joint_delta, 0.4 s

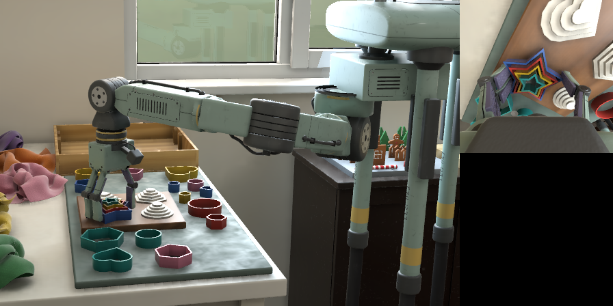R joints -51 103 86 97 -103 -93 8, 747 17 47, 0 0 -100, -81 -59 0, 90. Torso joints 618. Base. Camera 872 1527 547, -24 -94 -24, -97 24 2

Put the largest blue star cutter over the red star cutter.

R499500499501500500495510
